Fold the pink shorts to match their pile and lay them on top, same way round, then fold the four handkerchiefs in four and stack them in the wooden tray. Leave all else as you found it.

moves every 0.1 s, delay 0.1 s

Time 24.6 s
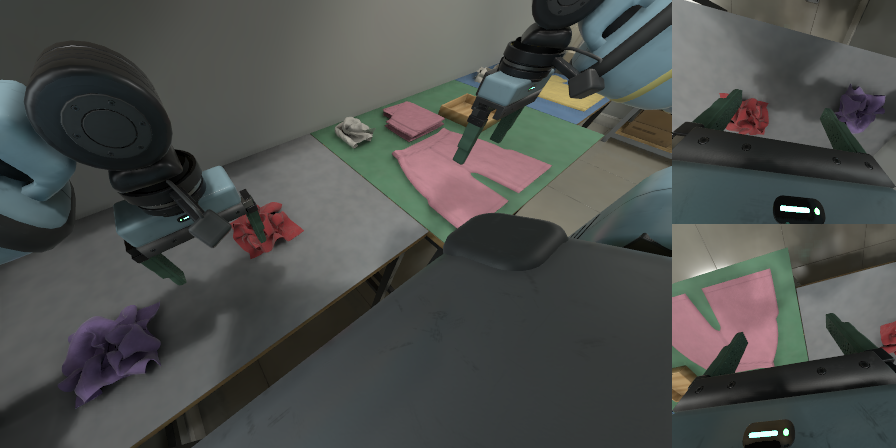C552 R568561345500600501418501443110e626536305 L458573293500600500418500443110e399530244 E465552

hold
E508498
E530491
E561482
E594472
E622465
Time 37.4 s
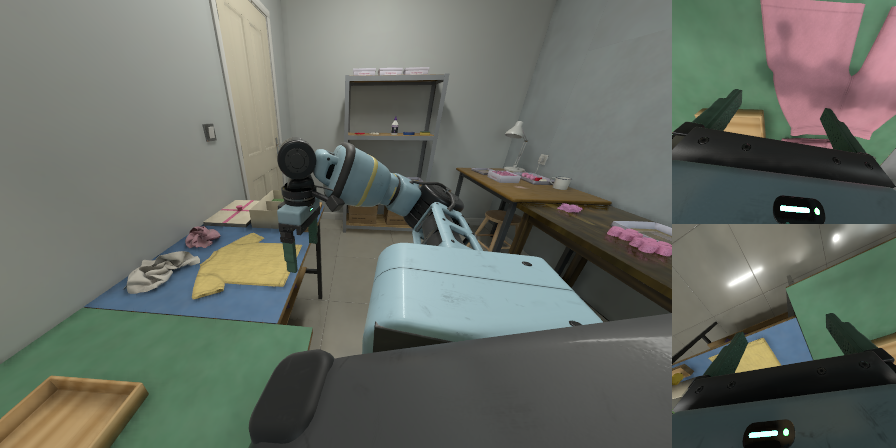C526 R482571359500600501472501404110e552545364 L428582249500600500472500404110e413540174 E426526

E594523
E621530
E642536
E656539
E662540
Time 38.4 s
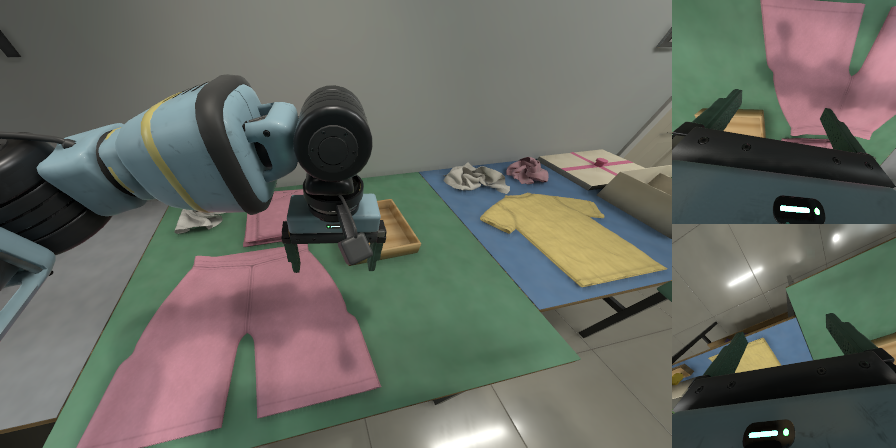C545 R623564277501600500400501505110e644538209 L504575304500600500400500505110e427532301 E503545

hold
hold
hold
hold
hold
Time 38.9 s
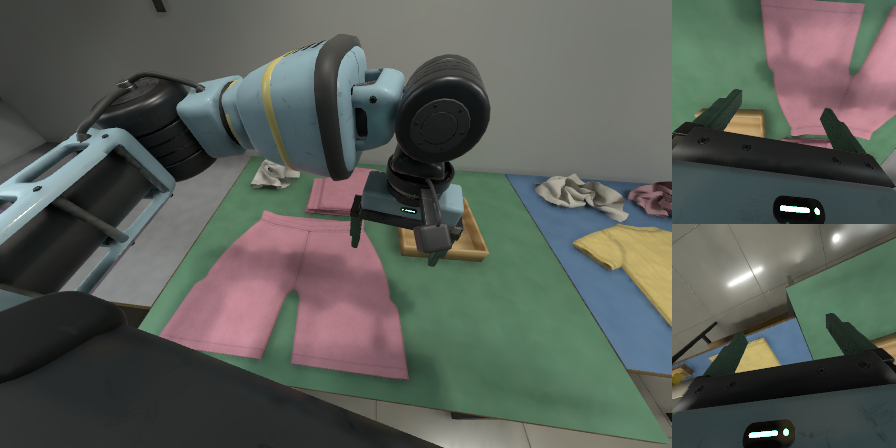C548 R631562245501600500405501530110e634537174 L522574301500600500405500530110e447531317 E517549

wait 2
L498505508500499500495
L496511518500498500484
L494517528500497500500
L493521535500497500489
L493523538500497500500
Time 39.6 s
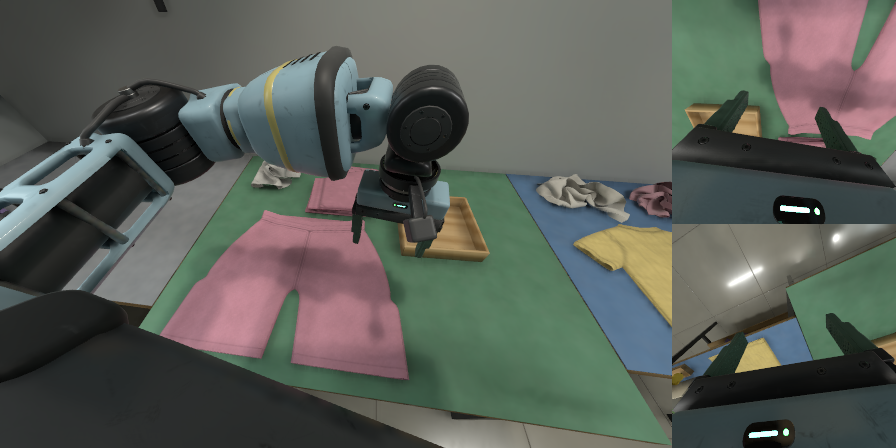C548 R631562245501600500405501530110e634537174 L521578308500600499404500527094e444534318 E517549

L492524539500497500490
L492524539501496500500
L492524538501496500489e496509501
L492523538501497500500e496508500
L492522539501497500489e500509500
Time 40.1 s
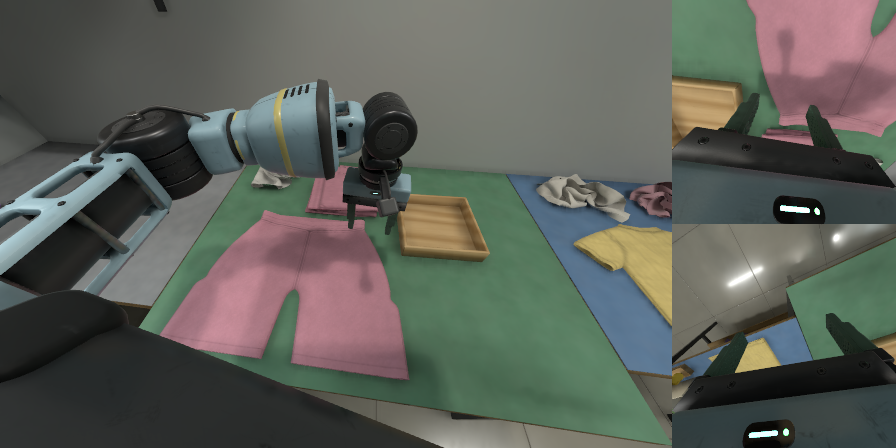C548 R631562245501600500405501530110e634537174 L517591329500600499402500521062e440541319 E517549

L492523538500496500500e502511499
L493524536500496500495e505511499
L495518529
L496512520501499500500
L498505510501499500500
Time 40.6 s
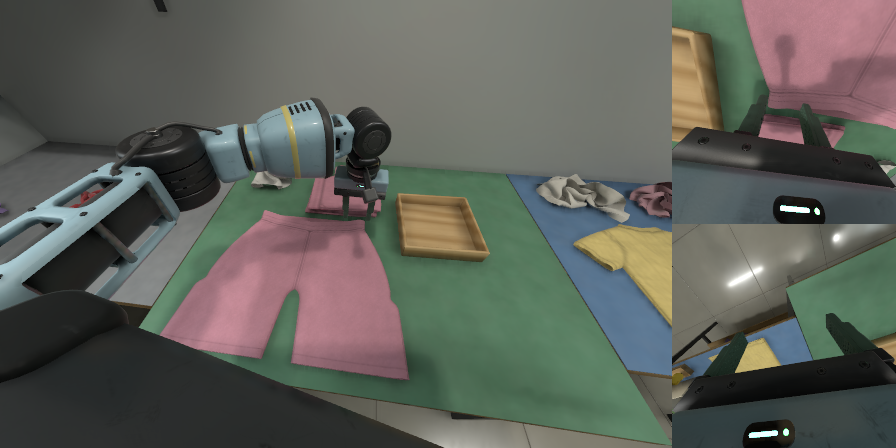C548 R631562245501600500405501530110e634537174 L513603348500600499401500515046e442546318 E517549

L499502503
hold
hold
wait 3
R501501499500501500500
R501501498500502500500
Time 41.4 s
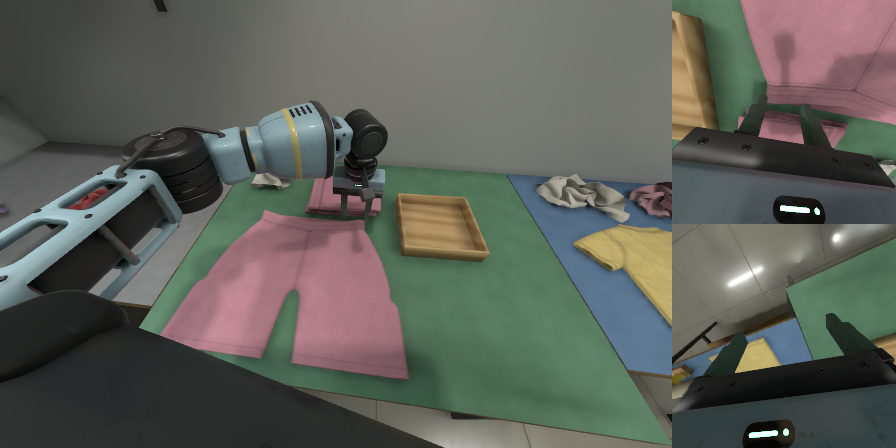C548 R631562245501600500405501531110e634537174 L513604351500600500401500514046e442547318 E517549

R501502497500502500500
R501502497500503500500
R502502496500503501500
R502503496500504501500
R502504495500504501500e499504494
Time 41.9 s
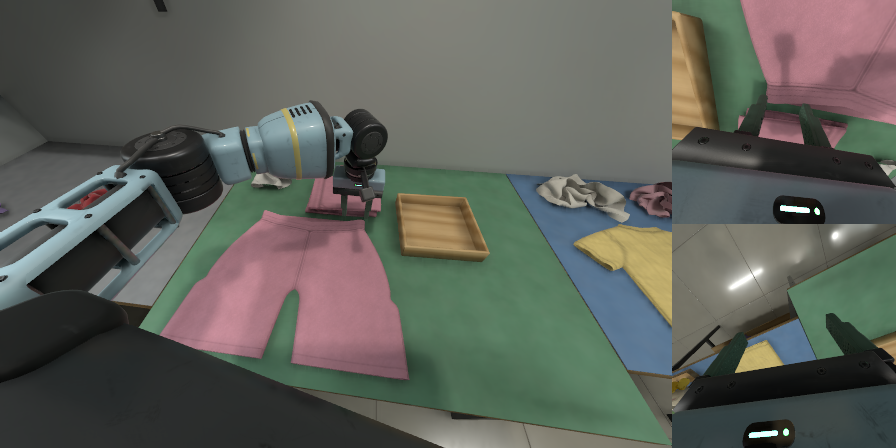C548 R632563243500600500406500535110e634537172 L513604351500600500401500514046e442547318 E517549

R502504495501505500500e499505494
R502504495501505501500e499505494
R501506494500505501500e499504493
R501508494500506502500e498505492
R501508494501507502500e497507492
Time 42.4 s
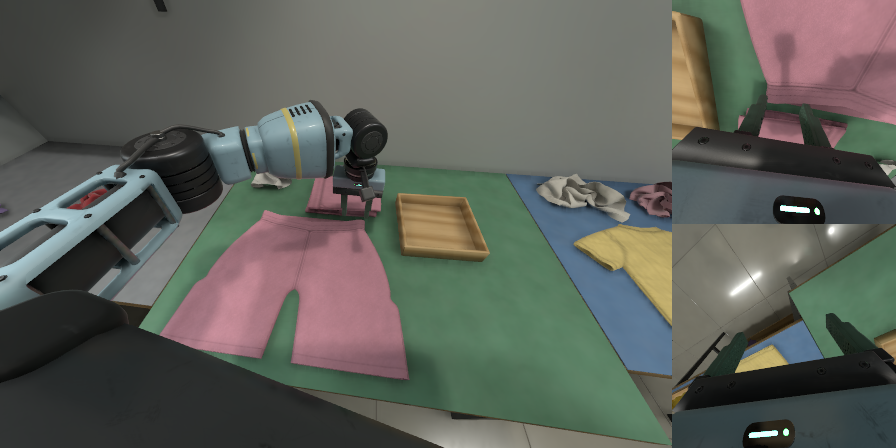C548 R633566240498600501410498544110e632539169 L513604351500600500401500514046e442547318 E517549

R501509494501507502500e497509492 Le500502500
R500509494501507503500e496509492
R499510495501507503500e496510492 Le501500500
R497513495501507504500e496513493
R496513496501507504500e496514493 Le501496500
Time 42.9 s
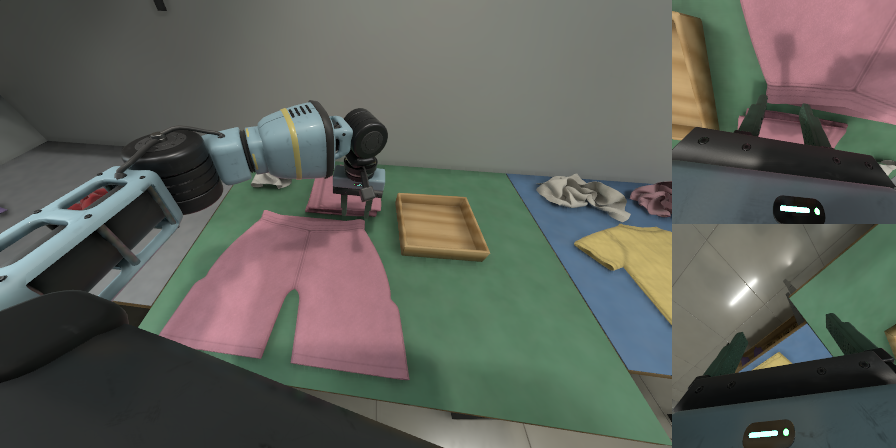C548 R633571237494600503417493556110e631544164 L513604351500600500401500514046e442547318 E517549

R496514497501507505500e496517495
R494515499502507506500e496515496
R492517500502507506500e495518495
R490517502502506506500e495521497
R488517505502506507500e496520501
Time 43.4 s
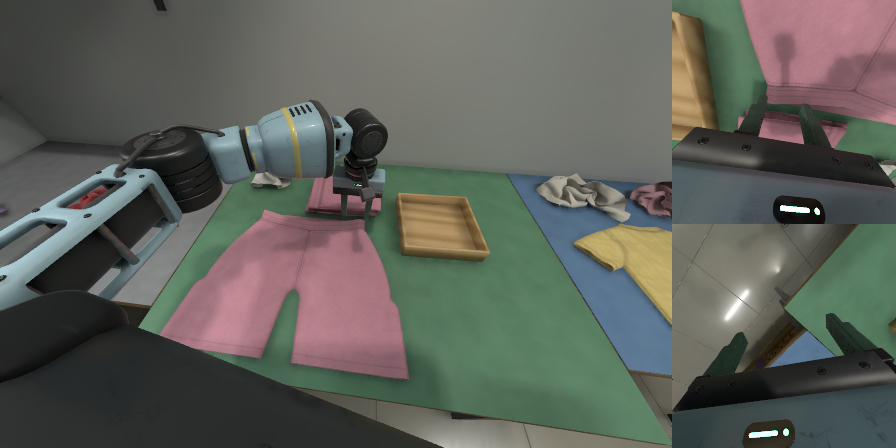C548 R629580236484598508427483566110e628553161 L513604351500600500401500514046e442547318 E517549

R486518506502506508500e495522501 L500501500
R484517509502505508500e495525503
R482517512502504508500e496525507
R479517514502503508500e496525509
R476515517502502509500e496525512
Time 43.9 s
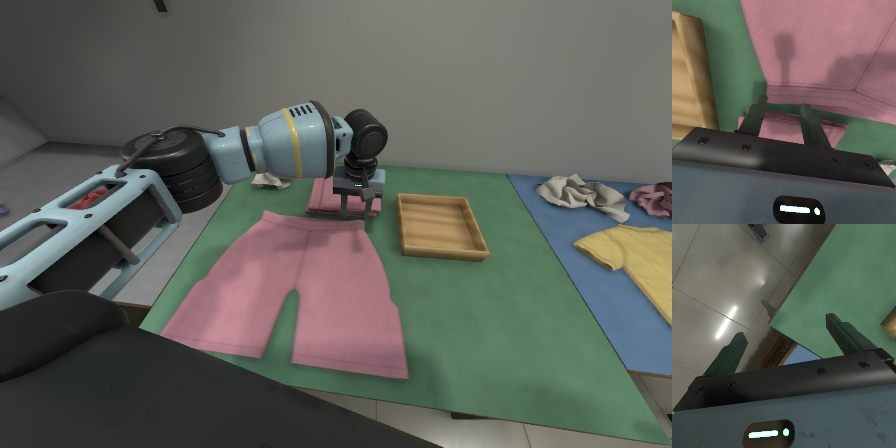C548 R621590241471595514436470571110e626565163 L513604351500600500401500514046e442547318 E517549

R474513519503501509500e495526515
R471512521503500509500e495525517
R469510523502500509500e496524520
R467507524502499508500e496523524
R465505525502497508500e496522526
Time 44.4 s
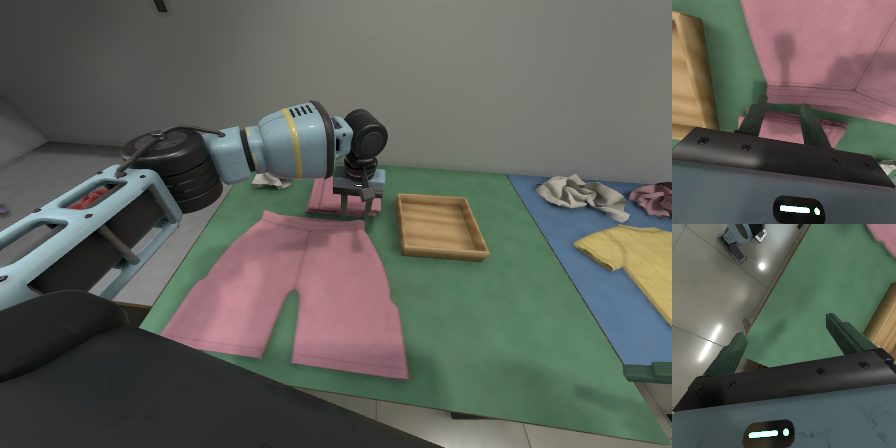C548 R605596253455588518443457570110e624578172 L513604351500600500401500514046e442547318 E517549

R462502525503496508500e496519529
R461499525502495507500e496517531
R459497525502495506500e496515534
R458495524502494505500e496512535
R457493521502493505500e496510536
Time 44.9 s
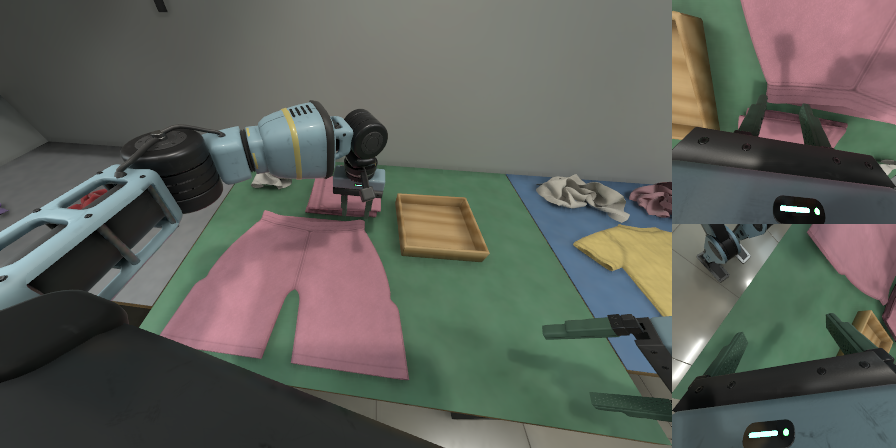C548 R584597267443581516443447563110e622588188 L513604351500600500401500514046e442547318 E517549

R457490519502492504500e496506537
R457490517502491502500e496503538
R458489515502491501500e496499539
R459489511501491500500e496497538
R460488508501491499500e496493538
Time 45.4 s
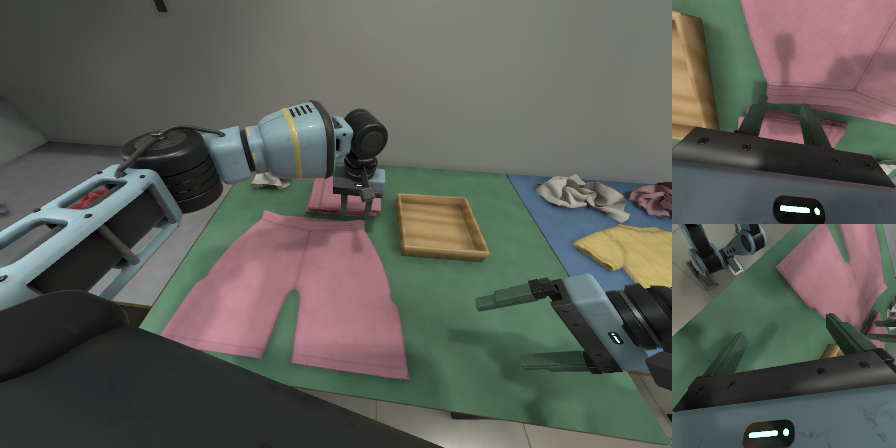C548 R561591276438578509436443552110e620590209 L513604351500600500401500514046e442547318 E517549

R461489506501491498500e496490537
R463490503501491497500e495488536
R466492500501491496500e494486534
R469493499501492495500e494483533
R472495497501492494500e495481532
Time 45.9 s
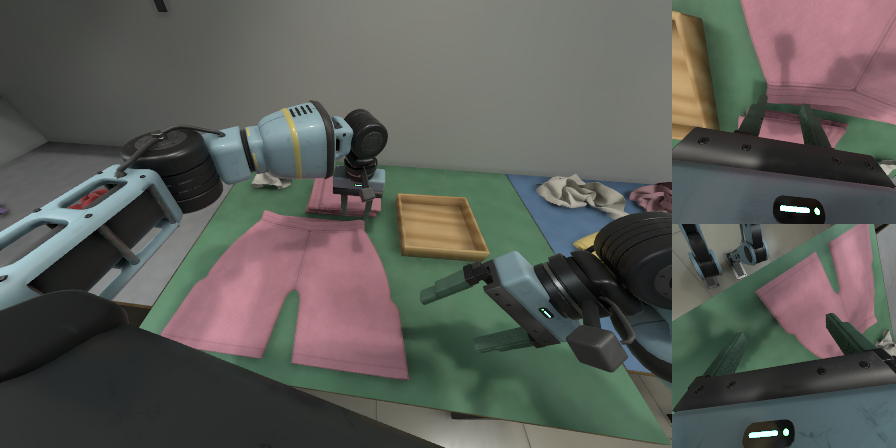C548 R540586278442582500425447539110e617585230 L513604351500600500401500514046e442547318 E517549

R474496496502492493500e494479531
R477498495502493492500e494478528
R481499494501494492500e494477525
R484501493501494492500e494477523
R487502493501495491500e493476522
